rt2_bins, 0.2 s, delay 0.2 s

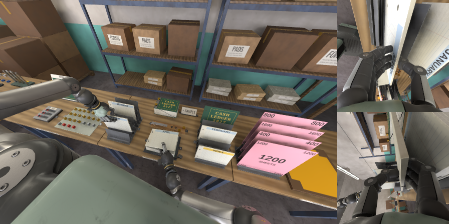R 422 209 109, 76 63 -12, -9 -8 -99, 5, tips 0 5 133, 23 24 147, 0 28 147, -23 29 146. L 405 575 220, 24 -14 -96, 95 24 20, 2, tips 0 11 144, 23 -8 146, 0 -8 147, -23 -8 147. Base. Camera 124 36 819, 61 27 -75, 41 -91 0

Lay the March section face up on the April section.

0 106 121 128 128 128 128 162 128 136 126 128 127 129 128 126 129 128 124 129 130 103 146 122 127 127 255 128 130 129 128 129 128 128 129 127 128 129 127 128 128 128
